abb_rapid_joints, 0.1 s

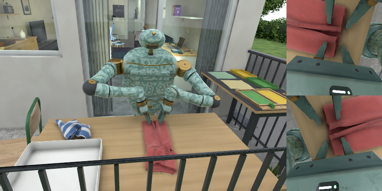R joints 97 26 -109 135 -143 72 6, 329 -7 803, 8 37 -93, 100 0 8, 44. L joints 65 39 -76 142 89 -106 39, 326 71 806, 8 -30 -95, -100 -2 -8, 45. Torso joints 223. Base. Camera 1322 -114 1461, -90 6 -43, 4 100 4
T_ROB_R: MoveAbsJ [97.5,26.2,-108.9,135.5,-143.1,71.6,6.3], vmax, fine, tool0;
T_ROB_R: g_MoveTo 43.5;
T_ROB_L: MoveAbsJ [64.6,39.2,-76.4,142.0,89.1,-106.4,38.7], vmax, fine, tool0;
T_ROB_L: g_MoveTo 45.1;
Set_torso [222.6];
Set_base [0.0,0.0,0.0];

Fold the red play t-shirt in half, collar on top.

T_ROB_R: MoveAbsJ [97.1,25.2,-110.5,135.1,-145.4,71.6,8.4], vmax, fine, tool0;
T_ROB_L: MoveAbsJ [62.2,39.3,-76.4,141.8,86.3,-105.9,37.5], vmax, fine, tool0;
